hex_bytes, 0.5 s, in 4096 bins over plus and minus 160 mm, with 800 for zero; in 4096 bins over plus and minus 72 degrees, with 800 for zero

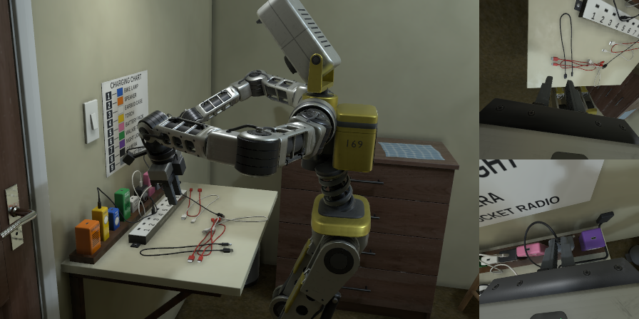R -288 540 1751, -62 77 13, 20 0 98, 9. L -154 460 1176, 17 93 32, 19 -35 92, 27. Base. Camera 672, 1 29 96, 100 -3 0

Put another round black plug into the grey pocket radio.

7E38008118098357FFFFF800800800800800800C1F800800800
